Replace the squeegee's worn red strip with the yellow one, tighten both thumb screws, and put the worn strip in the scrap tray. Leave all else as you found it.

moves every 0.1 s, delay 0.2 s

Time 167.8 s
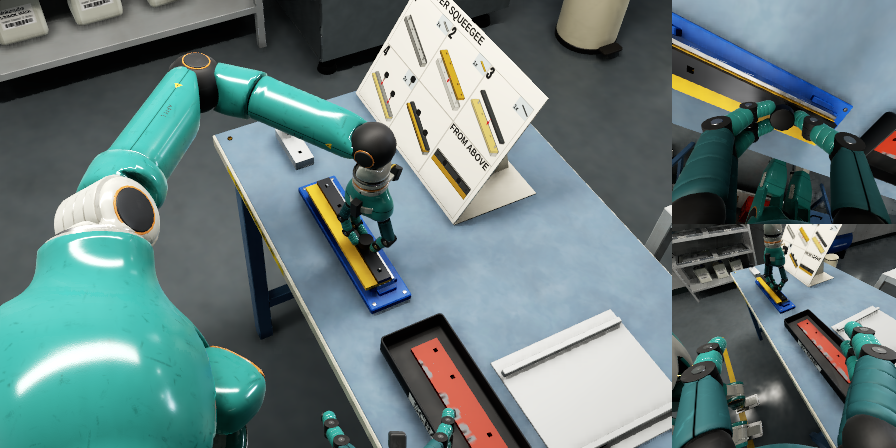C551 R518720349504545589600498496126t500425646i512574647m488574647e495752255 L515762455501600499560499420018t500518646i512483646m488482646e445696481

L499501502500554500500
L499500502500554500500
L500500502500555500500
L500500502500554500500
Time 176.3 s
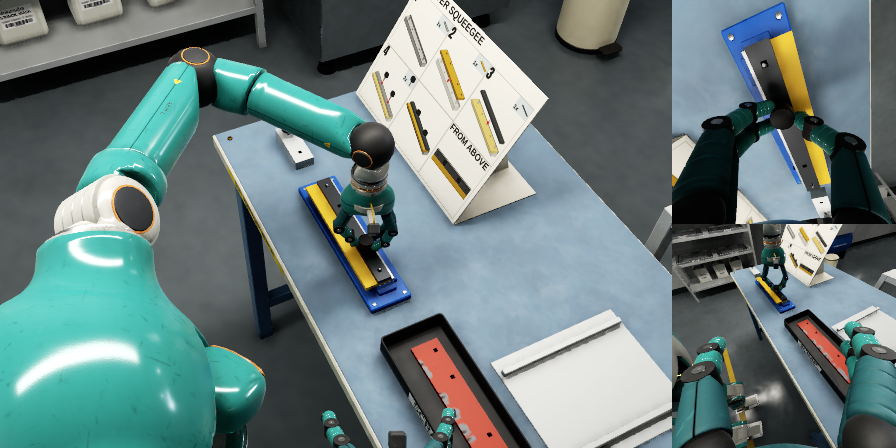C551 R518720349504545589600498496126t500425646i512574647m488574647e495752255 L515763456500600500401500514018t500518645i512482647m488483646e445694481

L500500501500502500500
hold
Lt500491497i500507498m500505498
L500500501500499500500t500497499i500502499m500502499
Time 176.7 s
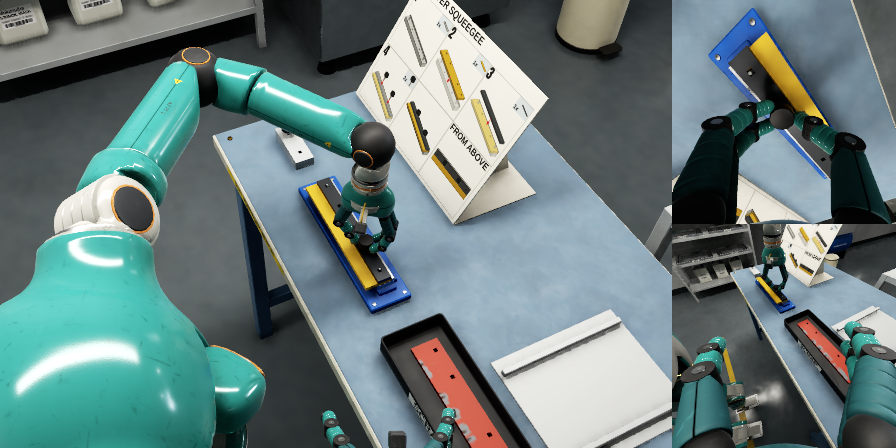C551 R518720349504545589600498496126t500425646i512574647m488574647e495752255 L515763456500600500403500524018t500518645i512481647m488483646e445694481

L500500501500498500500t500501500i500499500m500499500
L500500501500496500500t500502500i500498500m500498500
L500500500500490500500t500503500i500497500m500497500
L500500500500473500500t500503500i500497500m500497500
L500500499500455500500e501498500
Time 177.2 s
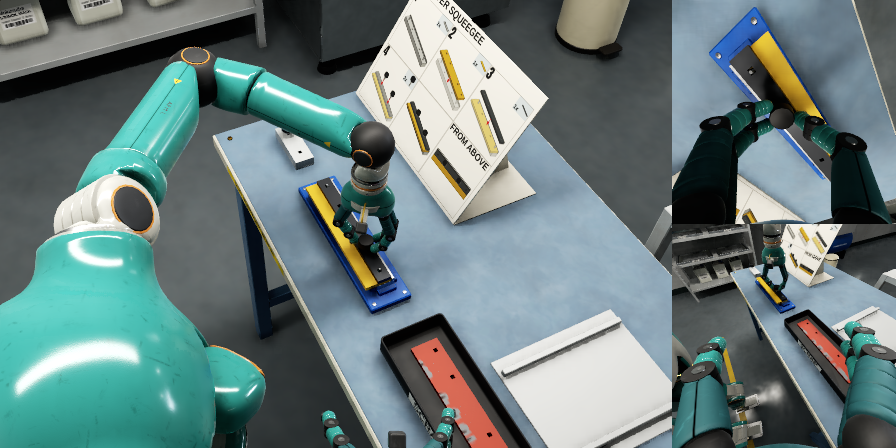C551 R518720349504545589600498496126t500425646i512574647m488574647e495752255 L515763456500600500402500519023t500520646i512479647m488481646e445694481

L500500499501448500500t500502500i500499500
L500500499501446500500
L500500499500445499500i500501500
L500500499500446499500
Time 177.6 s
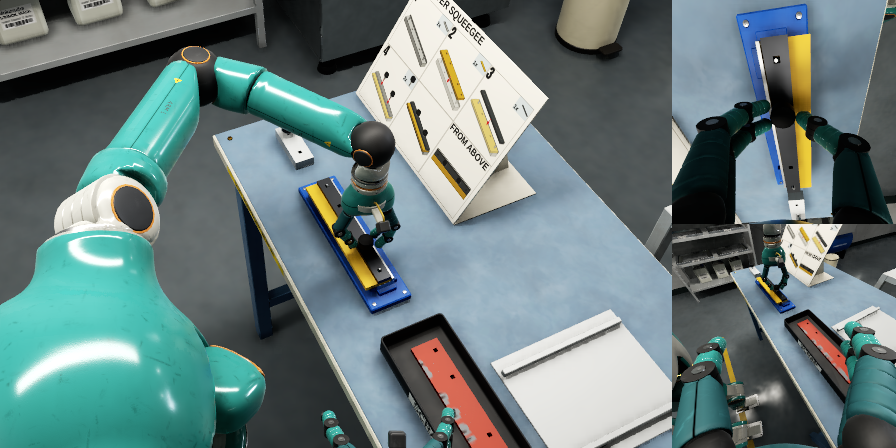C551 R518720350504545589600499496126t500425646i512574647m488574647e495752255 L515763456499600500407499463028t500522646i512477647m488479646e445693481

L500500499500446500500i500501499
L500500499500446500500m500499500
L501500500501446500500
L501500500501446500500
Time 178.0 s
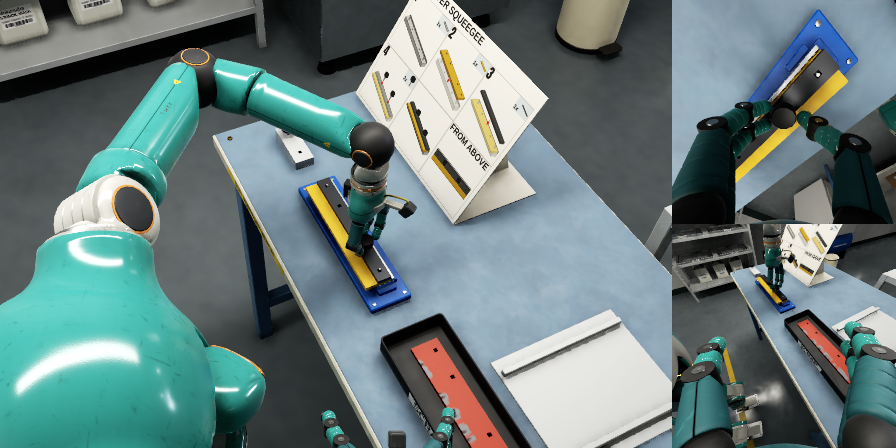C551 R518720350504545589600498496126t500425646i512574647m488574647e495752255 L515763455500600499475499403028t500523646i512478647m488478646e445695481

L501500500500446499500
L500500500500445499500
L500500500501446500500
L501500500501446500500
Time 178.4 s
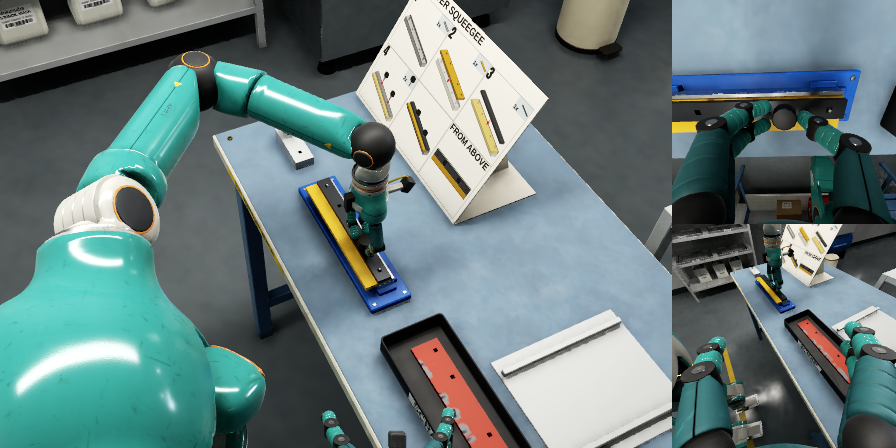C551 R518720349504545589600498496126t500425646i512574647m488574647e495752255 L515763455500600499554499416028t500523646i512478646m488478647e444696481

L501500500500445500500
L500500500500446499500
L500501500501446500500
L500500501501446500500e501500500
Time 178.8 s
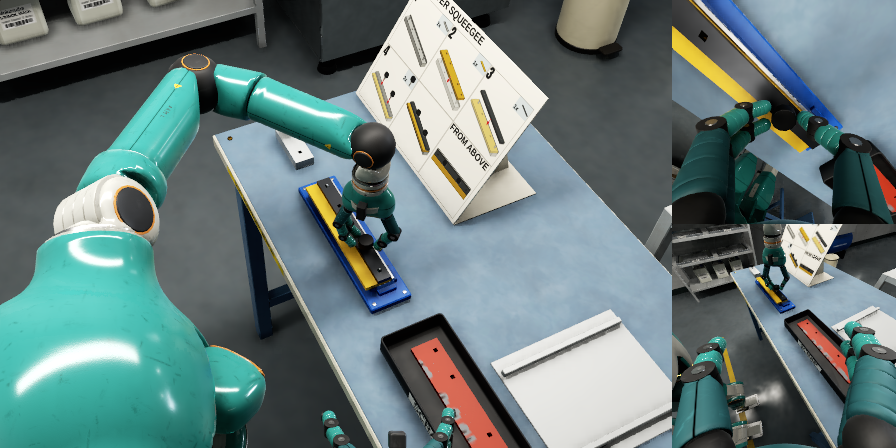C551 R518720349504545589600499496126t500425646i512574647m488574647e495752255 L515763455500600500599500484028t500523646i512478646m488478647e444698481

L501500501500446499500
L500500501500446499500
L500500500500445500500
L500500500500445500500
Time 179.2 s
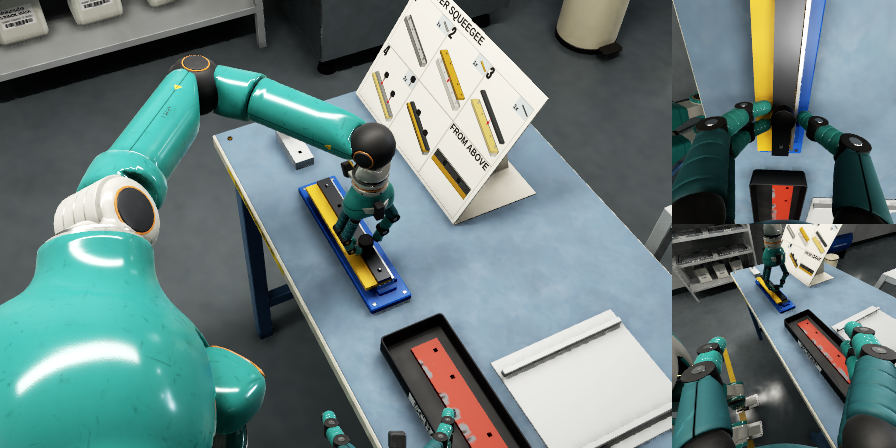C551 R518720349504545589600499496126t500425646i512574647m488574647e495752255 L515763456501600500579499561028t500523646i512478646m488478647e444698481

L500500500500446500500
L500500501501446500500
L499500501501445500500
L499500500500446499500
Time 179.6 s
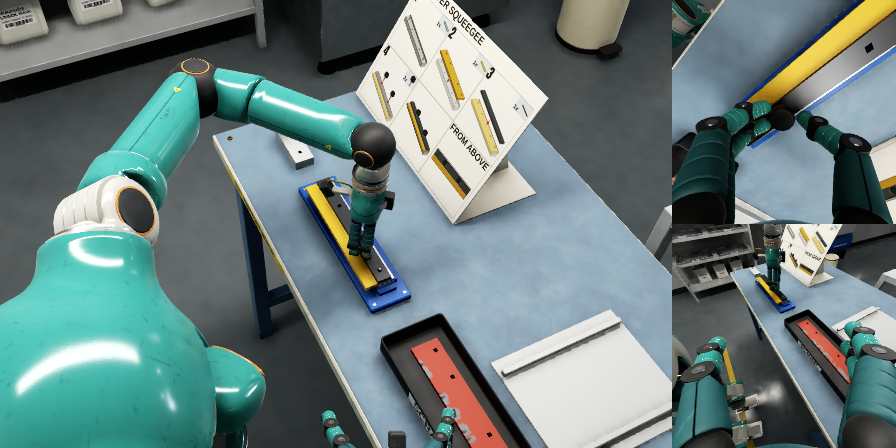C551 R518720349504545589600498496126t500425646i512574647m488574647e495752255 L515763456500600500508500600028t500523646i512478646m488478647e445700481

L500500500500446499500
L500500500500450500500
L499500500500469500500
L500500500500489500500
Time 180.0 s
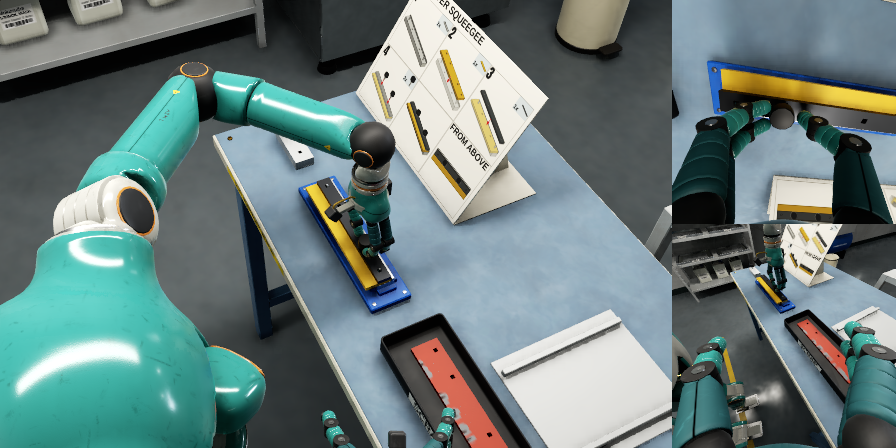C551 R518720349504545589600498496126t500425646i512574647m488574647e495752255 L515763456500600500432500574028t500523646i512478646m488478647e444702480

L500500500
hold
Lt500495500i500503500m500504500
L500500500500501500500i500504500m500505500
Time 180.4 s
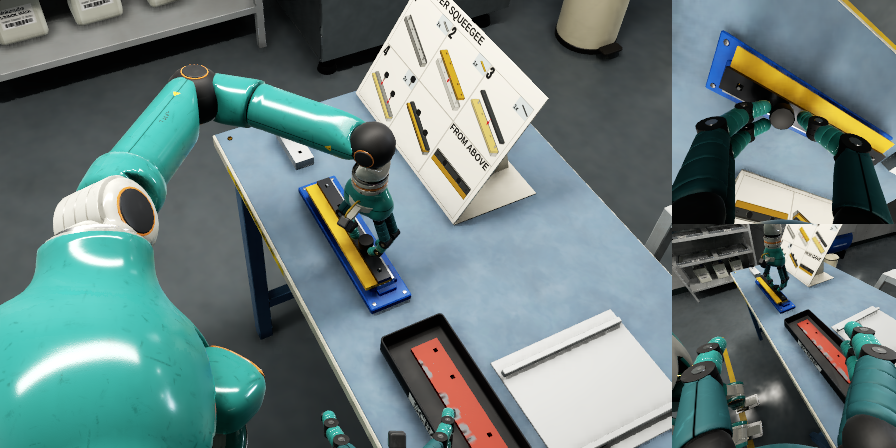C551 R518720349504545589600498496126t500425646i512574647m488574647e495752255 L515763456500600500420500560028t500523646i512478646m488478647e444702480

L500500500500502500500t500495500i500504500m500505500
L500500500500503500500i500499500m500505500
L500500500500505500500t500498499i500501500m500501500
L500500500500510500500t500494498i500504499m500503499
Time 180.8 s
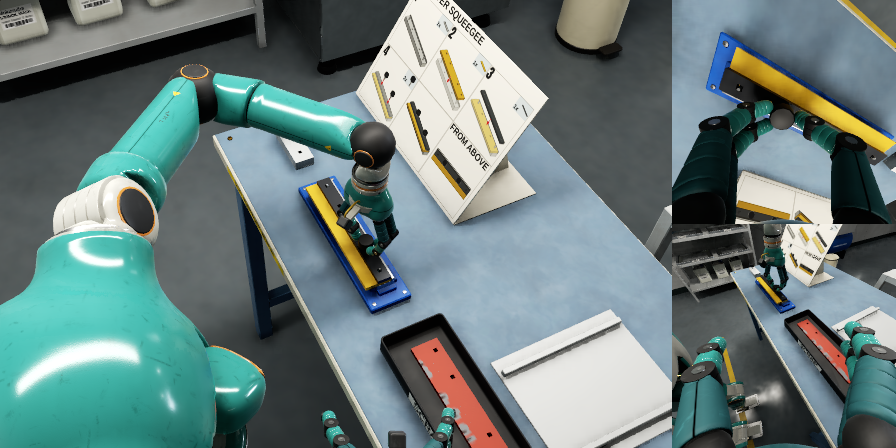C551 R518720349504545589600498496126t500425646i512574647m488574647e495752255 L515763456500600500421500562021t500519646i512480647m488482647e444702480

L500500500500517500500t500491497i500507499m500505498
L500500500500533500500i500506498m500506498
L501500500500549500500i500506498m500506498
L500500499500556501500
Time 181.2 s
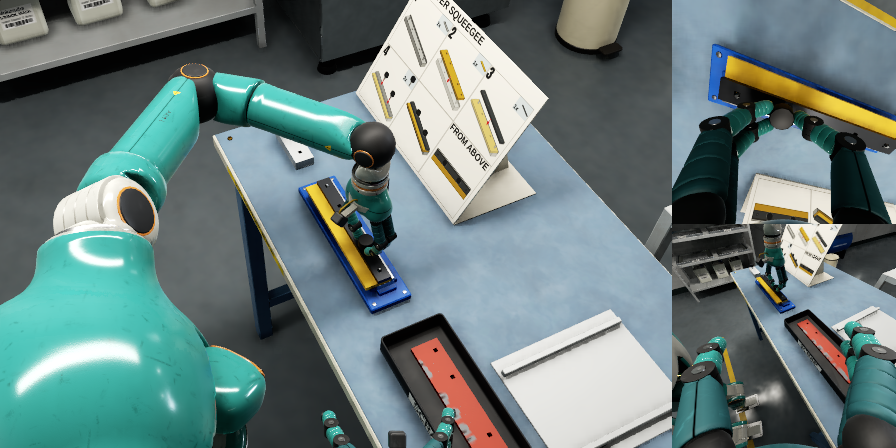C551 R518720350504545589600499496126t500425646i512574647m488574647e495752255 L515763456500600500444500583019t500518646i512480647m488482647e444701481

L500500499500557501500t500491497i500506498m500506498
L500500499500558501500i500507498m500507498
L499500499499558501500t500489496i500508498m500508497
L499500500499557501500
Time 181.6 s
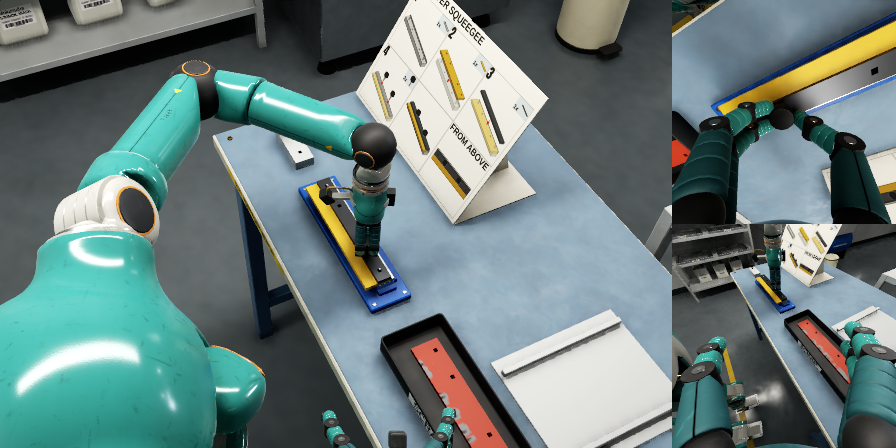C551 R518720350504545589600499496126t500425646i512574647m488574647e495752255 L515763456500600501526499596019t500518646i512481646m488482647e445700481

L499500500500558500500
L498500500500558500500
L498500500500557501500
L498500500500557501500
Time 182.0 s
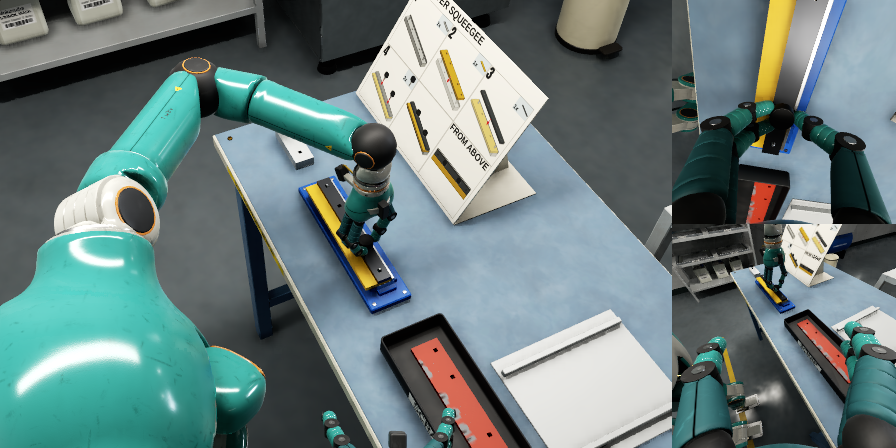C551 R518720349504545589600499496126t500425646i512574647m488574647e495752255 L516763455501600500586499551019t500518646i512481647m488483646e445699481

L498500501500557501500
L498500501500558501500
L498500502500558501500
L498500502500557501500
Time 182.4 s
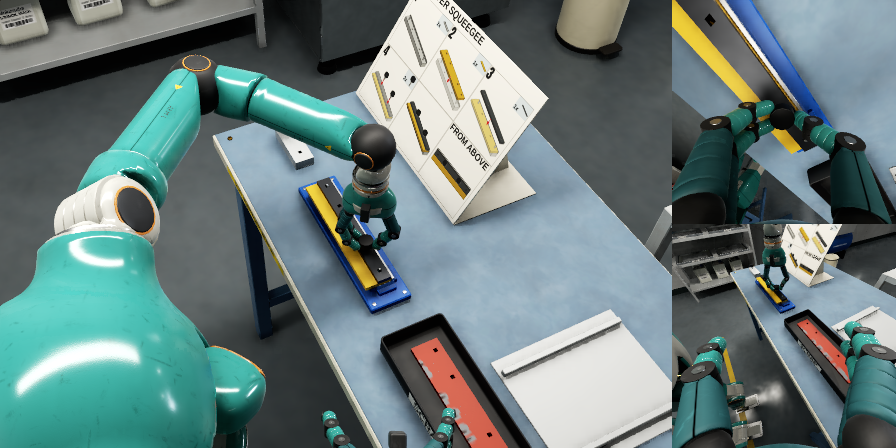C551 R518720349504545589600499496126t500425646i512574647m488574647e495752255 L515763455500600500594500467019t500518646i512481647m488483646e445697481

L498500502500557500500
L498500502500558500500
L499500502500558501500
L499500503500557501500
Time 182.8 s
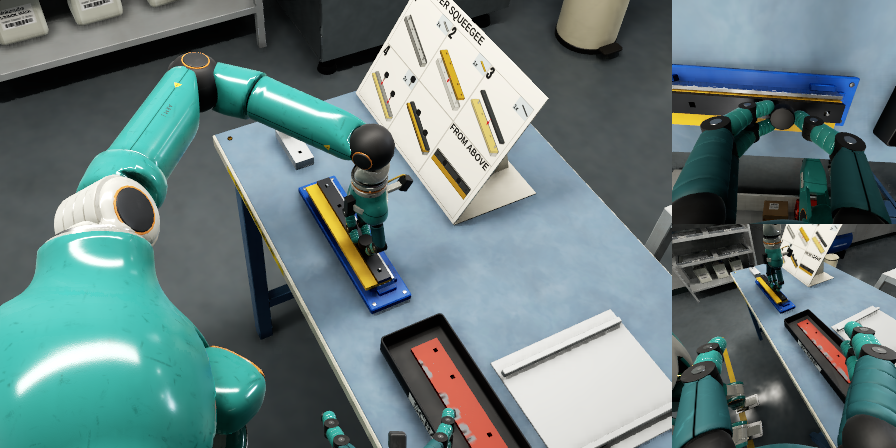C551 R518720349504545589600498496126t500425646i512574647m488574647e495752255 L515763455501600500524500403019t500518646i512481647m488483646e445696481

L499500503500557501500
L500500502500557500500
L500500502500558500500
L500500502500558500500
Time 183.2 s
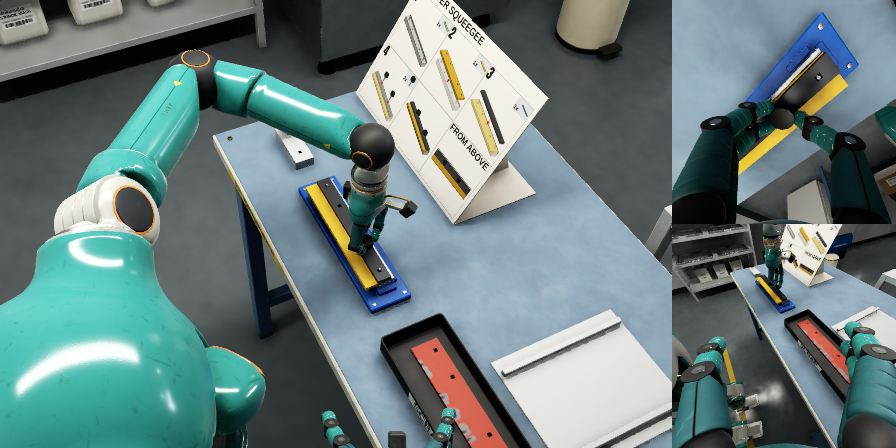C551 R518720349504545589600498496126t500425646i512574647m488574647e495752255 L515763455500600500441500419019t500518646i512481647m488483646e445695481

L500500502500558501500
L500500502500557501500
L501500501500553500500
L500500501500533500500
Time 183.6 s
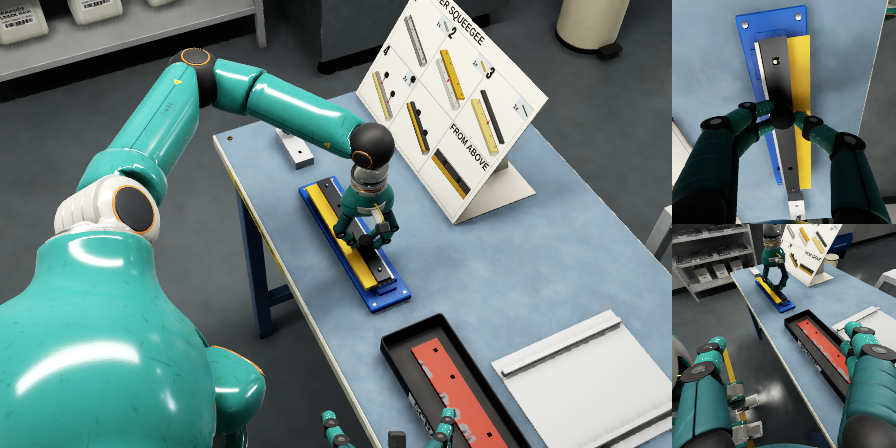C551 R518720349504545589600499496126t500425646i512574647m488574647e495752255 L515763456500600500400500495019t500518646i512481647m488483646e445694481

L500500501500512500500
Lt500492497i500506498m500504499
hold
Lt500494498i500505499m500504499
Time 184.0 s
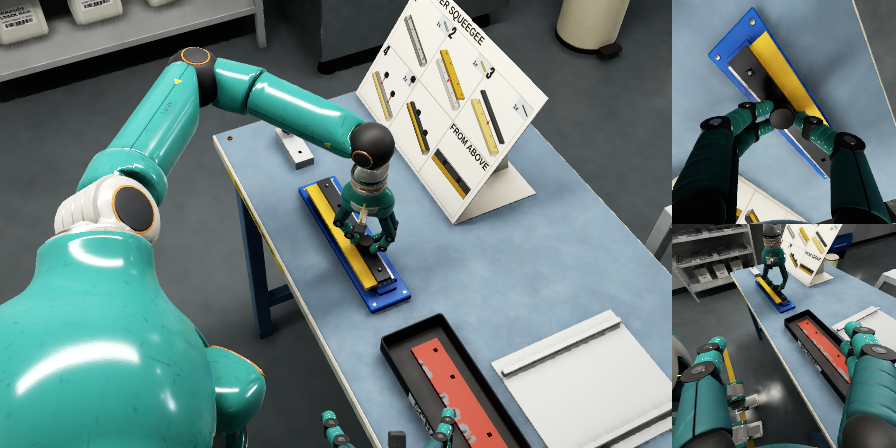C551 R518720349504545589600498496126t500425646i512574647m488574647e495752255 L515763456500600500403500524019t500518646i512481647m488483646e445694481

L500500500500499500500t500498499i500502499m500502499
L500500500500498500500t500501500i500499500m500499500
L500500500500496500500t500502500i500498500m500498500
L500500500500490500500t500503500i500497500m500497500
L500500500500473500500t500503500i500497500m500497500e501497500
L500500500500455500500
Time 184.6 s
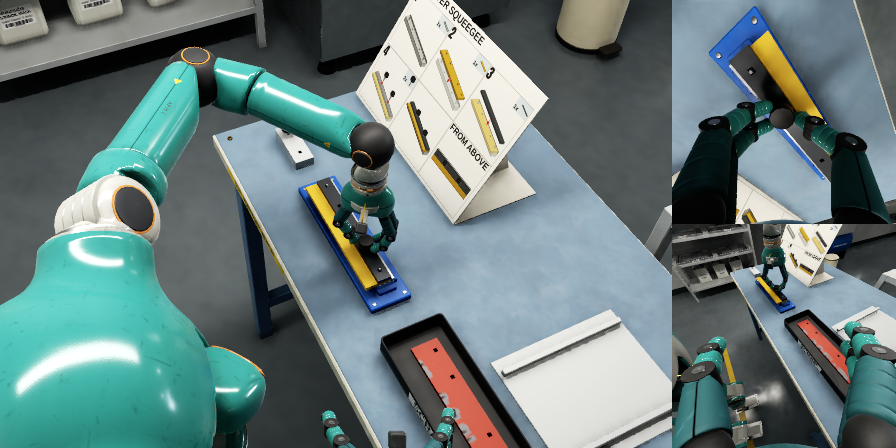C551 R518720349504545589600498496126t500425646i512574647m488574647e495752255 L515763456500600500402500521022t500520646i512479647m488481647e445694481

L500500499500448500500t500502500i500500499
L500500499500446500500i500501500
L500500499501445500500
L500500499501446500500
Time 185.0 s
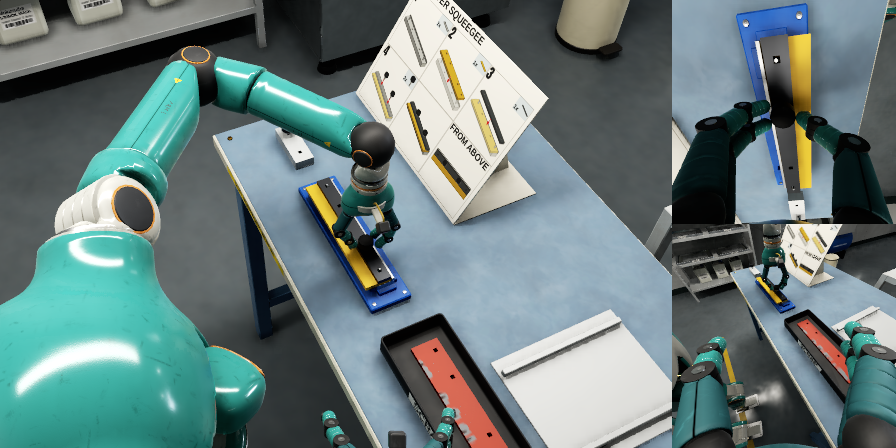C551 R518720349504545589600499496126t500425646i512574647m488574647e495752255 L515763456500600500407500463028t500523646i512477647m488479647e445694481

L500500499500446499500
L500500500500446499500m500499500
L500500500501446500500
L501500499501445500500
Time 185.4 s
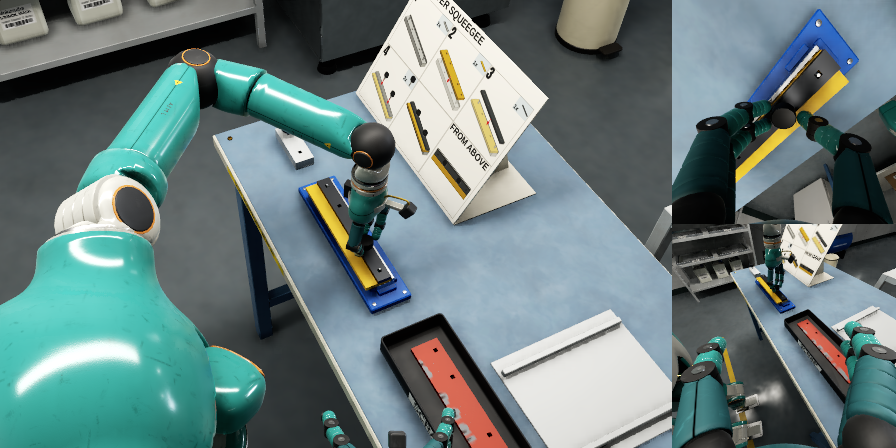C551 R518720349504545589600498496126t500425646i512574647m488574647e495752255 L515763455500600499475499403028t500523646i512478647m488478647e445695481

L501500500500446499500
L500500500500446499500
L500500500500445500500
L501500500500446500500
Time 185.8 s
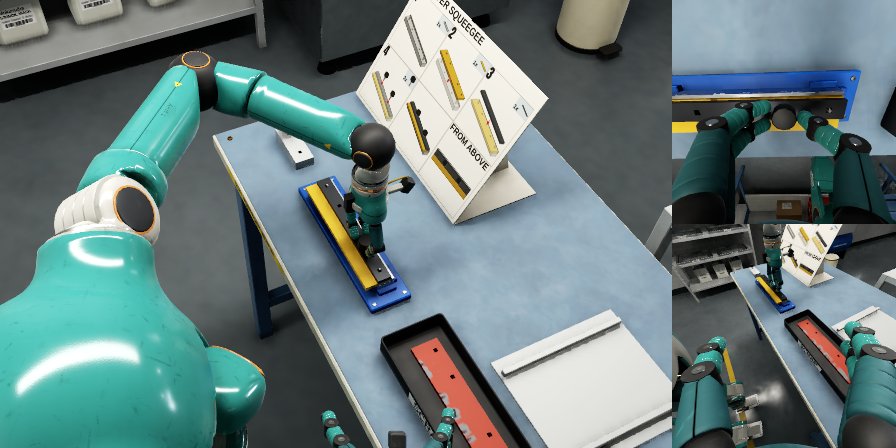C551 R518720349504545589600499496126t500425646i512574647m488574647e495752255 L515763455500600500554499416029t500523646i512478647m488478647e444696481

L501500500501446500500
L500500500501445500500
L500501500500446499500e500500500
L501500501500446499500
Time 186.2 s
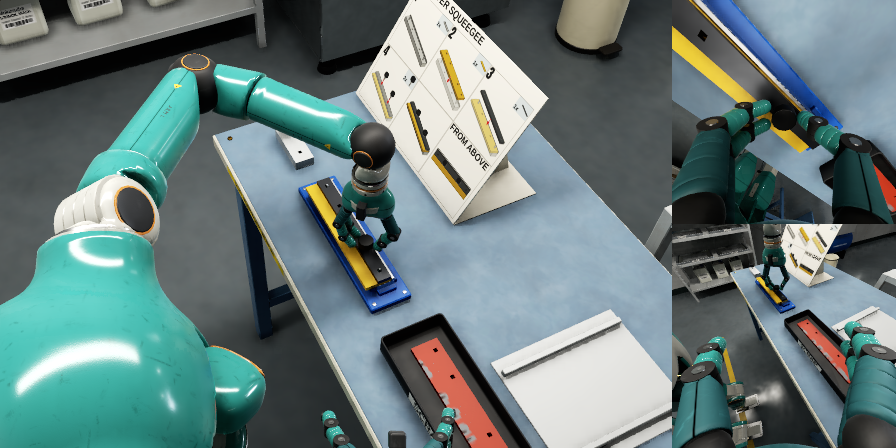C551 R518720349504545589600498496126t500425646i512574647m488574647e495752255 L515763455500600500599500483029t500523646i512478647m488478647e445698481

L501499501500446500500
L500500500500446500500
L500501500501445500500
L500500501501446500500
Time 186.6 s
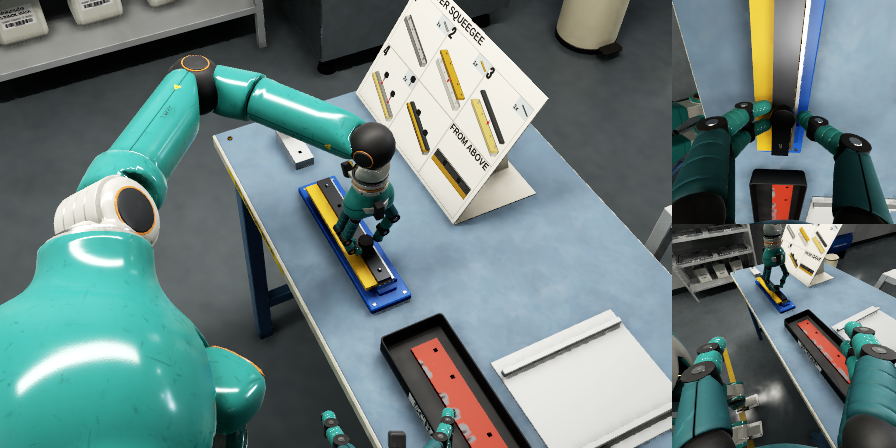C551 R518720349504545589600498496126t500425646i512574647m488574647e495752255 L515763456500600500579500562029t500523646i512478647m488478647e445698481

L499500501500446500500
L499500500500445499500
L500500500500446499500
L500500500500446500500
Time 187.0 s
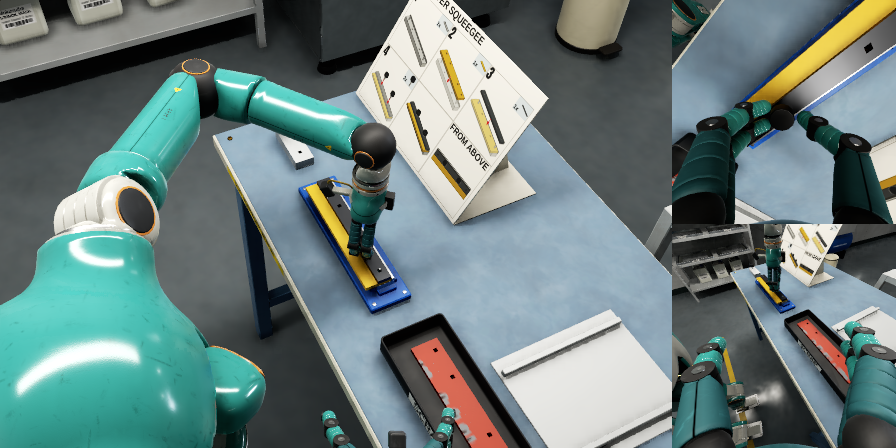C551 R518720349504545589600498496126t500425646i512574647m488574647e495752255 L515763456500600500507500600029t500523646i512478647m488478647e444700481

L500500500500446500500
L499500500501450500500
L499500501501468500500
L500500500500489500500
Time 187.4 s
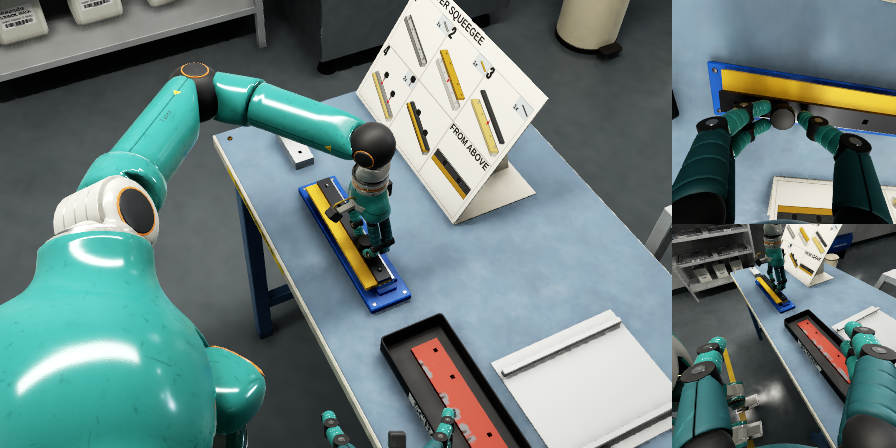C551 R518720349504545589600498496126t500425646i512574647m488574647e495752255 L515763456500600500440500580029t500523646i512478647m488478647e444701481

hold
L500500500
Lt500495500i500505500m500504500
L500500500500501500500t500494500m500505500
L500500500500502500500t500494500i500505500m500505500
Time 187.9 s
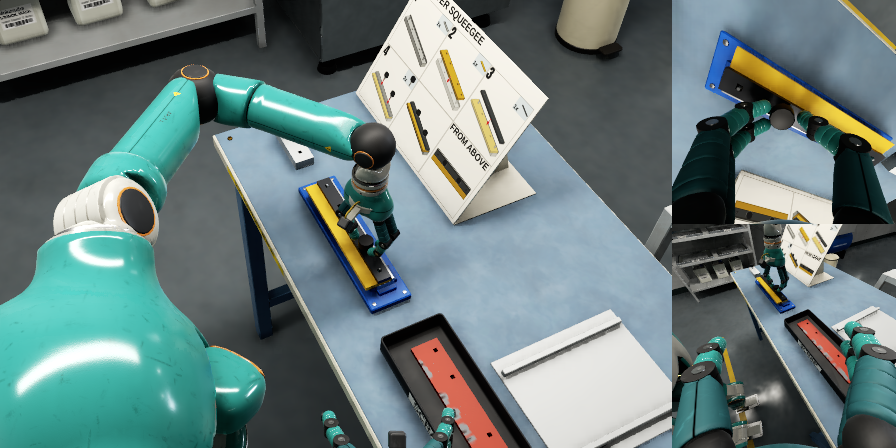C551 R518720349504545589600498496126t500425646i512574647m488574647e495752255 L515763456500600500420500559028t500523646i512478647m488478647e444702480

L500500500500504500500i500500499m500505500
L500500500500505500500t500498499i500502499m500501499
L500500500500509500500t500494497i500506498m500503498
L500500500500517500500t500491497i500508498m500506498
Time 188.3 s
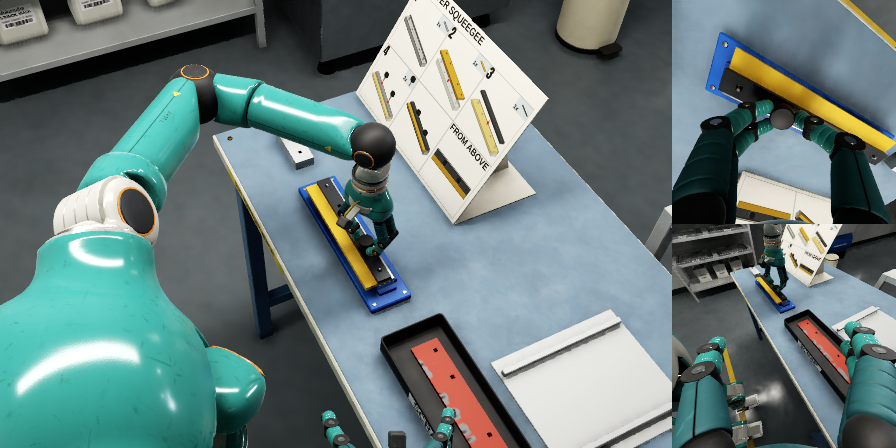C551 R518720349504545589600498496126t500425646i512574647m488574647e495752255 L515763456500600500422500563021t500519646i512480647m488482647e444702480

L500500500500533500500t500491497
L501500500500549500500
L501500500499556501500
L500500500499557501500m500506498
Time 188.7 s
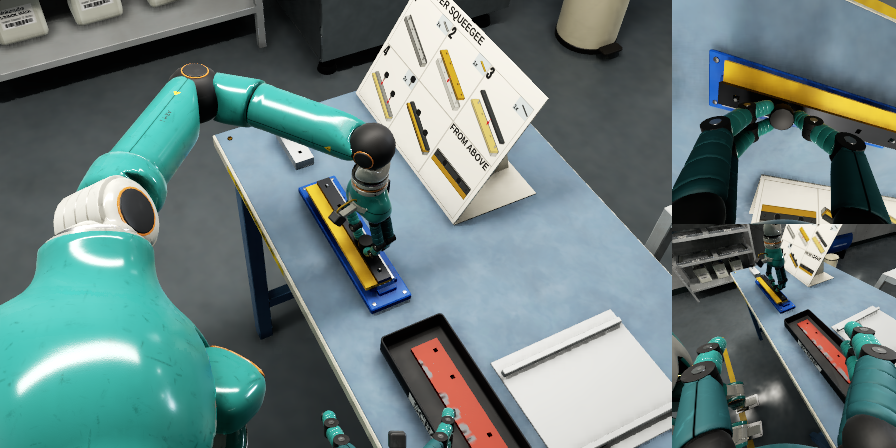C551 R518720350504545589600499496126t500425646i512574647m488574647e495752255 L515763456500600501452500588019t500518646i512481647m488482647e444701481

L500500499500557500500t500490497i500508498m500507498
L500500499500558500500t500489496i500509497m500508497
L499500499500558501500i500509497
L499500500500557501500
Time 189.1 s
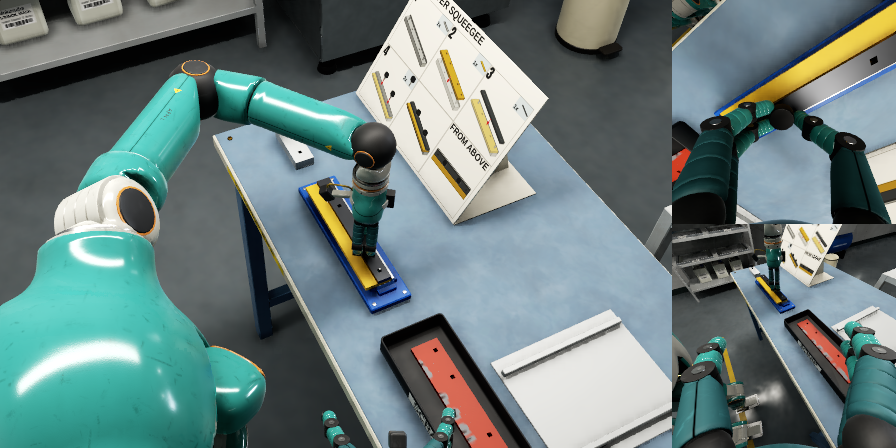C551 R518720350504545589600499496126t500425646i512574647m488574647e495752255 L515763456500600500526500597019t500518646i512481647m488482647e445700481

L499500500500558501500
L498500500500558500500
L498500500499557500500
L498500500500557501500
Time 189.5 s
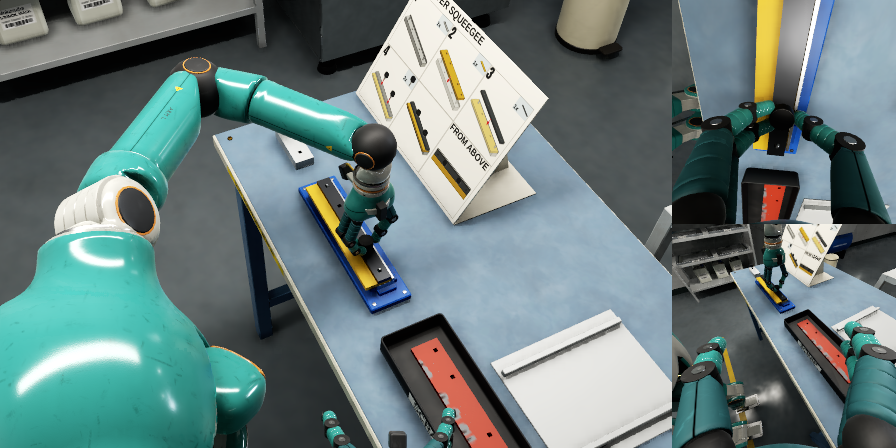C551 R518720349504545589600499496126t500425646i512574647m488574647e495752255 L516763455500600500595500531019t500518646i512482647m488483646e445698481

L498500501500558501500
L498500501500558501500
L498500501500557501500
L498500502500558501500
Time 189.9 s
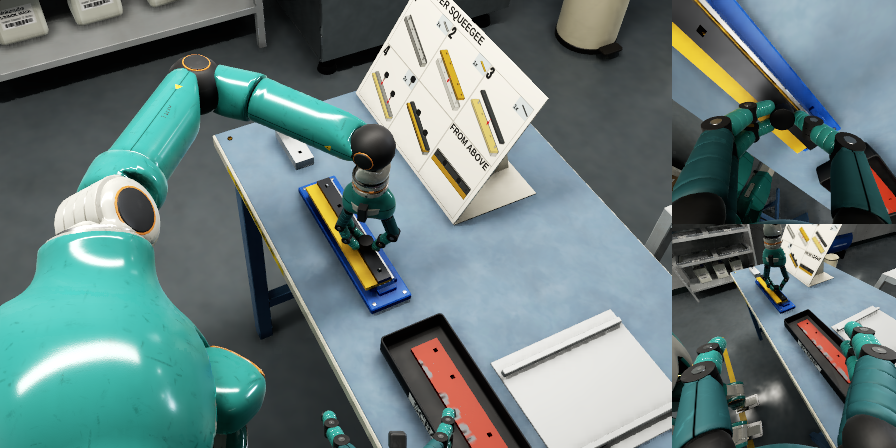C551 R518720349504545589600499496126t500425646i512574647m488574647e495752255 L515763455501600500585499447019t500518646i512482646m488483646e445697481

L498500502500557500500
L498500502500558500500
L499500502500558501500
L499500502500557501500
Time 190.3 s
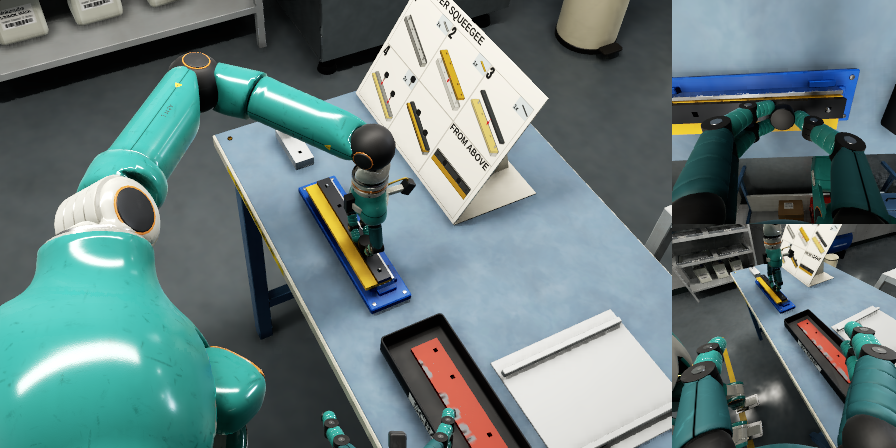C551 R518720349504545589600499496126t500425646i512574647m488574647e495752255 L515763455500600499524499403019t500518646i512482646m488483646e445696481

L499500503500557500500
L499500503500557500500
L499500502500558500500e501494500
L500500502500558501500
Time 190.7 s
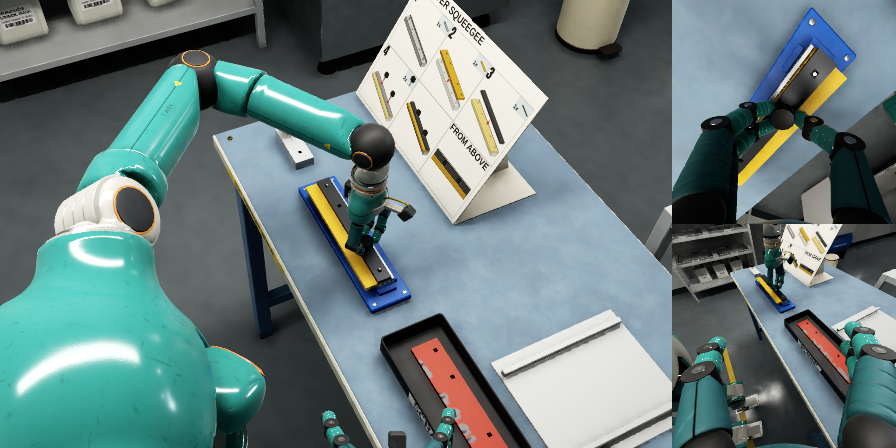C551 R518720349504545589600499496126t500425646i512574647m488574647e495752255 L515763455500600499441499420019t500518646i512482646m488483646e445695481

L500500502500557501500
L500500502500553500500
L500500502500534500500
hold
